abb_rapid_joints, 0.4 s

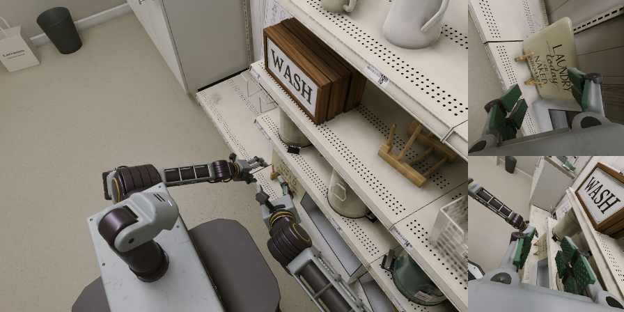R joints 78 41 -79 141 -129 47 25, 365 124 752, 30 82 -49, 95 -21 24, 50. L joints -25 42 -2 96 -164 21 -61, 495 486 283, 75 6 -65, 65 4 76, 85. Torso joints 144. Camera 125 -305 1596, 19 56 -80, 88 -46 -11
T_ROB_R: MoveAbsJ [77.7,40.7,-78.8,140.8,-128.9,47.4,24.7], vmax, fine, tool0;
T_ROB_R: g_MoveTo 49.9;
T_ROB_L: MoveAbsJ [-25.2,42.3,-2.4,96.3,-164.4,20.8,-61.0], vmax, fine, tool0;
T_ROB_L: g_MoveTo 84.9;
Set_torso [144.0];

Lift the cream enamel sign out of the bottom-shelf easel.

T_ROB_R: MoveAbsJ [77.3,40.8,-79.1,140.6,-129.3,47.1,24.5], vmax, fine, tool0;
T_ROB_L: MoveAbsJ [-18.4,39.9,-4.2,91.7,-159.9,22.1,-67.7], vmax, fine, tool0;
Set_torso [146.1];
